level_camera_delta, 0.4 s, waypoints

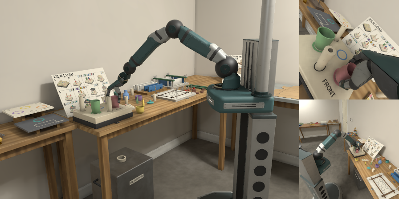R -236 418 1587, 0 100 -2, -91 0 42, 47, tips 15 14 125, 21 76 125, 4 76 125. Base. Camera 1326, -1 25 97, 100 3 0

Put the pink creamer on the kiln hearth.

R500500500500500500514t500491500i500510500m500509500 B500500500
